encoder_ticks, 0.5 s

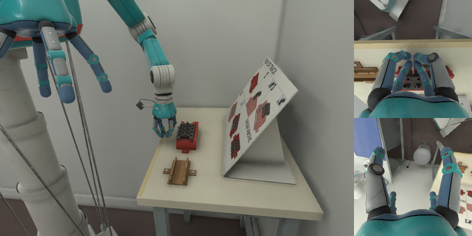R joints 71 5 -63 87 56 -107 -3, 399 44 341, 19 -12 -97, 2 99 -12, 126, tips 0 -73 123, 72 0 123, 0 72 123, -72 0 123. L joints -23 45 -24 108 32 -69 19, 163 393 39, -3 -2 -100, -100 9 3, 10, tips 0 12 123, 14 0 122, 0 -11 122, -11 0 122. Torso joints 663. Base. Camera 724 -9 426, -70 57 -43, 65 76 -5
2858,2102,1329,3035,2685,827,2012,126,0,-73,123,72,0,123,0,72,123,-72,0,123,1790,2558,1781,3278,2412,1263,2262,10,0,12,123,14,0,122,0,-11,122,-11,0,122,663,0,0,2048

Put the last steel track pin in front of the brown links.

2858,2102,1329,3036,2685,827,2012,126,0,-73,123,72,0,123,0,72,123,-72,0,123,1805,2564,1787,3263,2430,1262,2250,0,0,9,122,10,0,121,0,-9,121,-9,0,121,663,0,0,2048
